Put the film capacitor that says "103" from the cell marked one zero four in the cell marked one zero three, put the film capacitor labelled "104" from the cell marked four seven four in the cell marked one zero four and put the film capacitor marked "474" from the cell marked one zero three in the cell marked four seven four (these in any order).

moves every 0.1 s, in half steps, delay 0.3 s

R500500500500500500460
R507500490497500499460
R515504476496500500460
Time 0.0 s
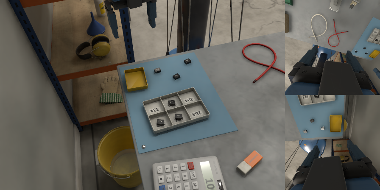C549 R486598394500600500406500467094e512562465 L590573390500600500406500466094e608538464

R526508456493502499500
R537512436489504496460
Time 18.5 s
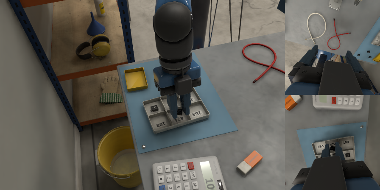C549 R512628343507597477404500472021e516559435 L590586390500600500406500466094e608551464

R501506502500500500504
R501502502
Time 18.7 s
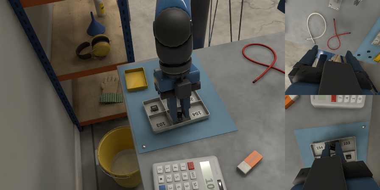C549 R512630342507597477404500472021e516558434 L590586390500600500406500466094e608551464

hold
hold
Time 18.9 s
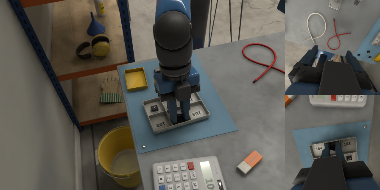C549 R512631342507597477404500472021e516558434 L590586390500600500406500466094e608551464

hold
hold
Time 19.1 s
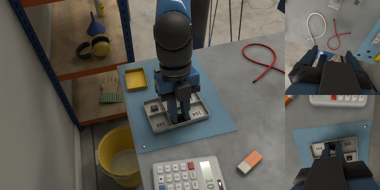C549 R512631343507597477404500472025e516558434 L590586390500600500406500466094e608551464

hold
hold
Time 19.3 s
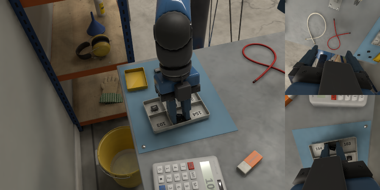C549 R512631343507597477404500472025e516558434 L590586390500600500406500466094e608551464

R500480500
R498462501
R488458507
R472466517
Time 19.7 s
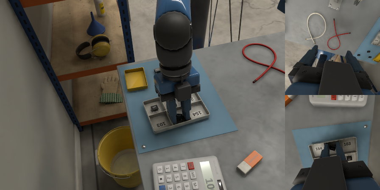C549 R512628342507597477404500472025e516558434 L590586390500600500406500466094e608551464

R452480525
R438494534
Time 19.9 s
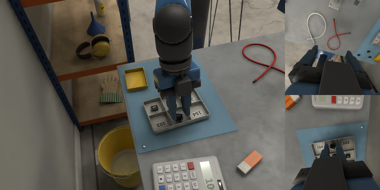C549 R510624344506597477404500472025e516559436 L590586390500600500406500466094e608551464

R444504531
R458508523
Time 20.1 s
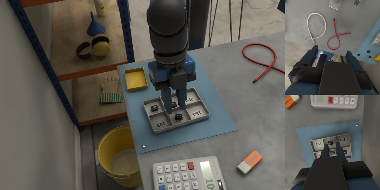C549 R506622346507597477404500472025e514561438 L590586390500600500406500466094e608551464

R477504512
R493502503
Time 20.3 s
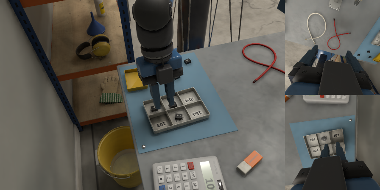C549 R499623350507597477404500472025e512563441 L590586390500600500406500466094e608551464

hold
hold
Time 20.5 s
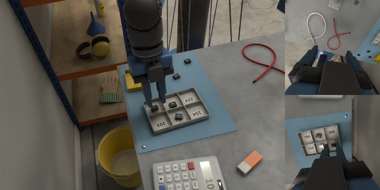C549 R497623351507597477404500472025e511564442 L589586390500600500406500466094e608551464

hold
hold
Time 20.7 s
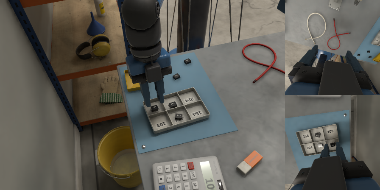C549 R497623351507597477404500472025e511563442 L590586390500600500406500466094e608551464

R500510500
R502520499500498500500
R502526499
